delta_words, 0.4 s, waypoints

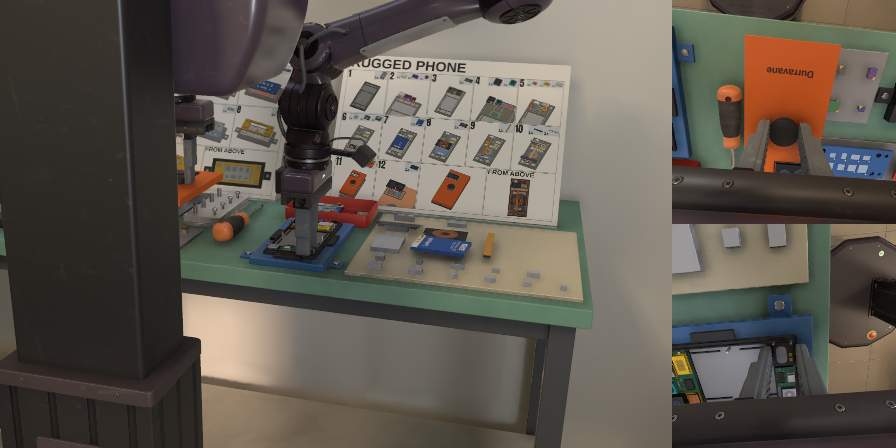R -35 401 1116, 0 100 0, -25 0 -97, 24. L -246 331 1231, 0 100 0, -97 0 24, 28. Base. Camera 1283, 1 31 95, 100 -2 0

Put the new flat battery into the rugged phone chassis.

R right 1 up 13 away 1 open 40 L right 0 close 28 B500500500
